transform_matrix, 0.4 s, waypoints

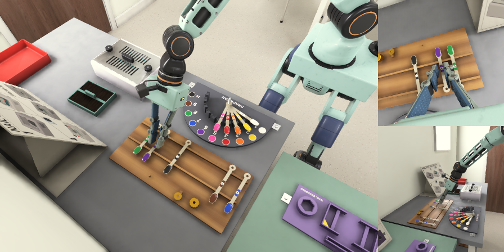R 609 -289 44, 47 2 -88, 3 -100 0, 16. Base. Camera 860 30 667, -45 -35 -82, -59 81 -3
matrix: 0.881 0.033 0.472 0.609 0.029 -0.999 0.016 -0.289 0.473 -0.001 -0.881 0.044; gripper: 0.016
base: 0.000 0.000 0.000

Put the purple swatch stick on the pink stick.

matrix: 0.881 0.032 0.473 0.609 0.028 -0.999 0.016 -0.289 0.473 0.000 -0.881 0.038
